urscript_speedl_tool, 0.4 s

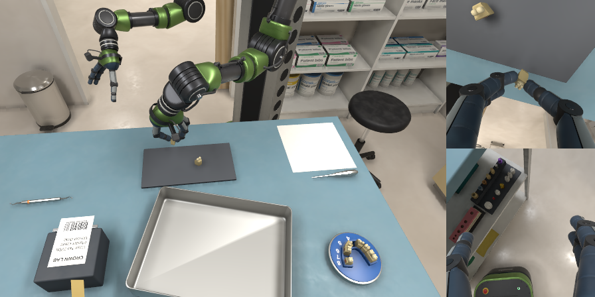R -428 663 874, -33 87 -36, -71 2 70, 126, tips 0 -75 146, 12 74 147, -12 74 147. L -134 627 602, 1 97 25, -95 8 -30, 16, tips 0 12 146, 12 -12 148, -12 -29 147. Base. Camera 703, 2 75 66, 100 -3 0

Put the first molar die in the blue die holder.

speedl(in_tool([0.000, 0.000, 0.000, 0.00, 0.00, 0.00]), a=5) # right
rq_move(0) # right
set_thumb([0.000, 0.000, 0.000]) # right
set_index([0.000, 0.000, 0.000]) # right
set_middle([0.000, 0.000, 0.000]) # right
speedl(in_tool([0.061, -0.010, -0.058, -0.26, 0.43, 0.52]), a=5) # left
rq_move(253) # left
set_thumb([0.000, 0.000, 0.000]) # left
set_index([0.000, 0.000, 0.000]) # left
set_middle([0.000, 0.000, 0.000]) # left
set_base([0.000, 0.000, 0.000])
